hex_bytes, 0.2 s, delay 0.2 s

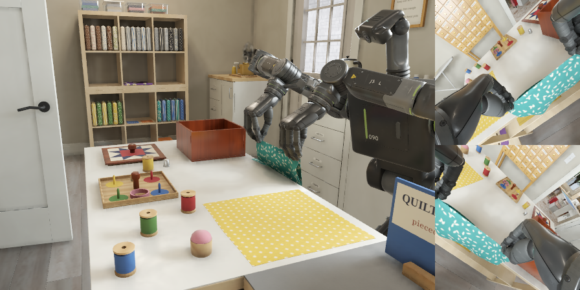R 129 251 1037, 0 100 0, -90 0 -44, 0, tips 16 41 123, 22 50 125, 3 46 125, -12 47 121, -28 49 109. L 196 250 860, 0 100 0, 96 0 26, 0, tips 14 -38 125, 22 -49 125, 5 -48 125, -12 -47 122, -28 -49 109. Base. Camera 328, 0 25 97, 100 0 0

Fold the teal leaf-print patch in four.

7D09DA88E800800800FFF8008008008008008008008008008008008008008008007D262688A800800800FF4800800800800800800800800800800800800800800800800800800
